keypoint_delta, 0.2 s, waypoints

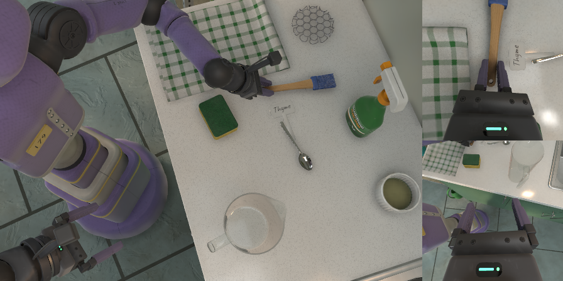R -173 674 39, 66 60 45, 59 -5 -80, 68. L 150 915 395, 71 70 11, 15 0 -99, 16. Camera 939, 1 96 27, 100 -1 0

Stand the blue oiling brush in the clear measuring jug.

R500500500499500500499500500 L499466499499499510504501478
